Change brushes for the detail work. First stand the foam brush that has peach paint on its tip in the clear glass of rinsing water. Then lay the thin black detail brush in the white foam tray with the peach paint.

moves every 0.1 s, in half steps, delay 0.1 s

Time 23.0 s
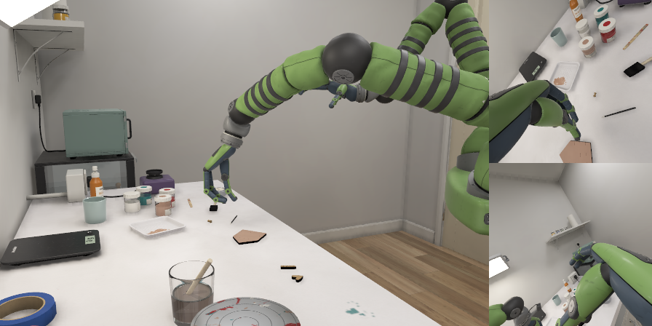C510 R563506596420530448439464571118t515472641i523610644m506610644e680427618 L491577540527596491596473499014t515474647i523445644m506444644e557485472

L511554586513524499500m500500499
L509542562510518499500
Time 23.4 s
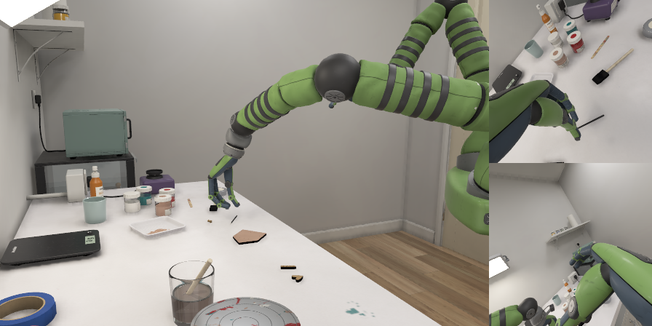C510 R563506596420530448439464571118t515472641i523610644m506610644e680427618 L492586556526596493595473482014t515474646i523444644m506445643e555494479

hold
hold
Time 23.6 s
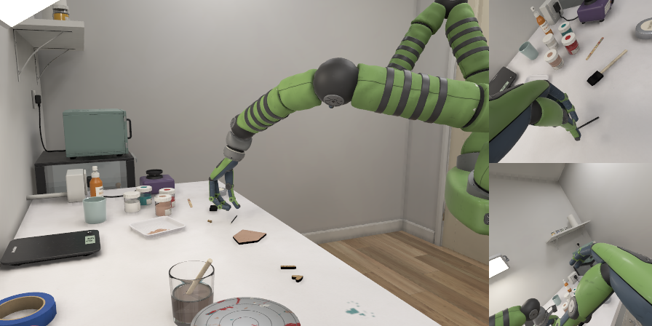C510 R563506596420530447439464571118t515472641i523610644m506610644e680427618 L492588558526596494594473480014t515474646i523444644m506444643e555496480

hold
hold
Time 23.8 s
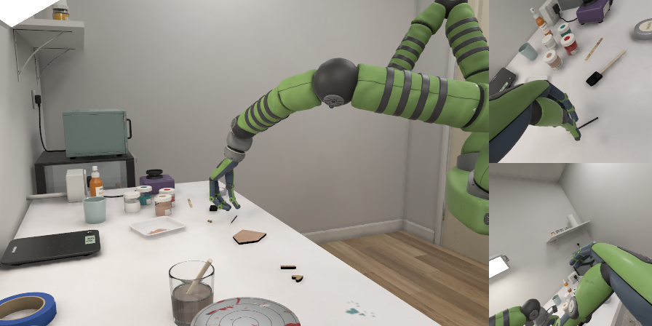C510 R563506596420530447439464571118t515472641i523610644m506610644e680427618 L492588558525597494594474479014t515474646i523444644m506444643e555496480

hold
L500498497
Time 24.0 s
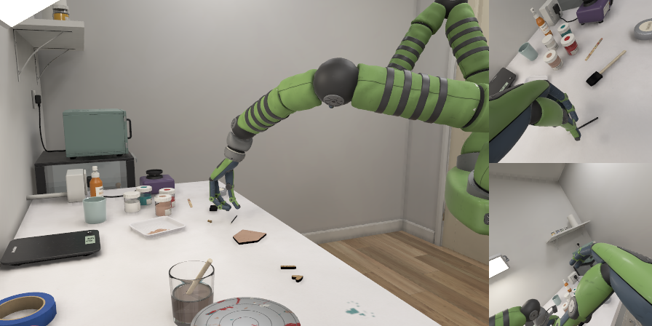C510 R563506596420530447439464571118t515472641i523610644m506610644e680427618 L492588558525597494594474479014t515474646i523444644m506444643e555496480

L500500497
hold
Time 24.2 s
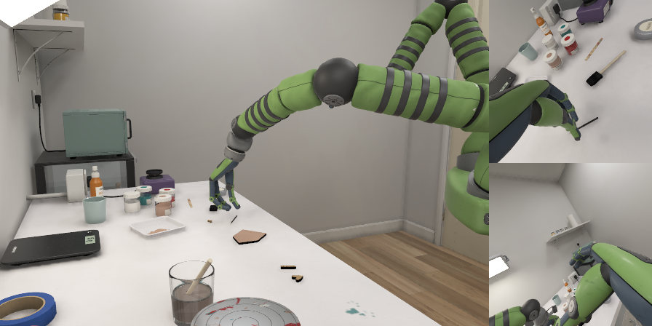C510 R563506596420530447439464571118t515472641i523610644m506610644e680427618 L492588558525597494594474479014t515474646i523444644m506444643e555496480

hold
hold
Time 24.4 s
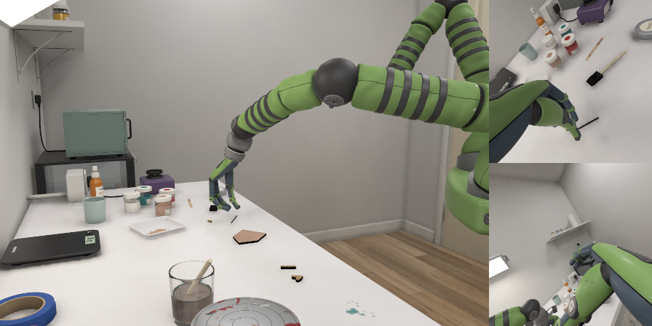C510 R563506596420530447439464571118t515472641i523610644m506610644e680427618 L492588558525597494594474479014t515474646i523444644m506444643e555496480

hold
L502510499
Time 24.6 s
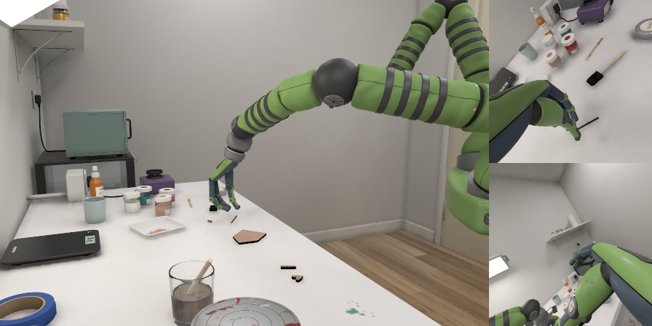C510 R563506596420530447439464571118t515472641i523610644m506610644e680427618 L492588558525597494594474480014t515474646i523444644m506444643e555496480

L500522497
L500534497
